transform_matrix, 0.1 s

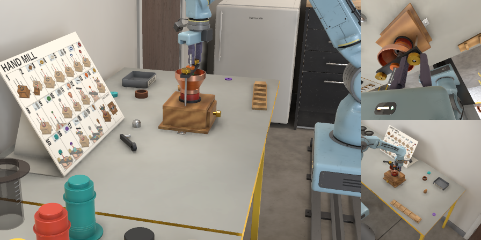R 556 -72 947, 0 0 -100, -37 -93 0, 26. Base. Camera 230 1432 1312, 23 -91 -35, -97 -25 2
matrix: 0.929 -0.369 0.001 0.556 -0.369 -0.929 -0.001 -0.072 0.002 0.001 -1.000 0.947; gripper: 0.026
base: 0.000 0.000 0.000

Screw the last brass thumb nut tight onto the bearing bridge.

matrix: 0.929 -0.370 0.001 0.556 -0.370 -0.929 -0.001 -0.072 0.002 0.001 -1.000 0.947; gripper: 0.037
